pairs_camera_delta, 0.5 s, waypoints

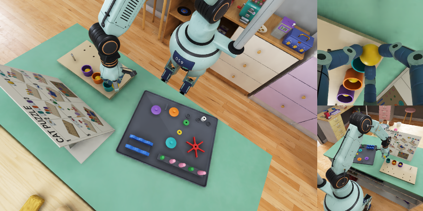R -204 -101 666, -15 41 90, -65 65 -40, 27, tips 0 -21 146, 19 11 146, -19 11 146. Base. Camera 688, 14 -41 -90

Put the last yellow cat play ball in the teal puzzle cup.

position x=-44 y=-20 z=+14 rotation rx=+0.1 ry=-0.3 rz=+0.2 grip=-15 thumb thumb_x=+0 thumb_y=+9 thumb_z=-4 index index_x=-11 index_y=-6 index_z=-5 middle middle_x=+11 middle_y=-7 middle_z=-5
